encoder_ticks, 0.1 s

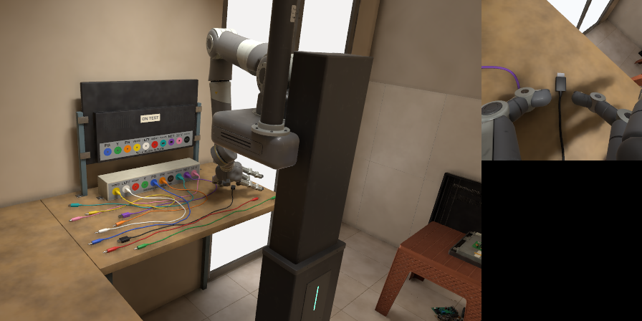R joints 13 76 -2 116 49 -59 105, 499 -250 30, 38 -56 -73, -71 -68 15, 30, tips 0 -28 158, 30 125 157, 0 25 160, -30 125 157. Torso joints 982. Base. Camera -623 775 675, 69 -65 -33, -66 -74 8
2196,2908,2020,3366,2608,1379,3243,30,0,-28,158,30,125,157,0,25,160,-30,125,157,982,0,0,2048

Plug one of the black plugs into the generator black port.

2211,2931,2015,3335,2582,1389,3239,29,0,-28,158,30,124,157,0,25,160,-30,125,156,982,0,0,2048
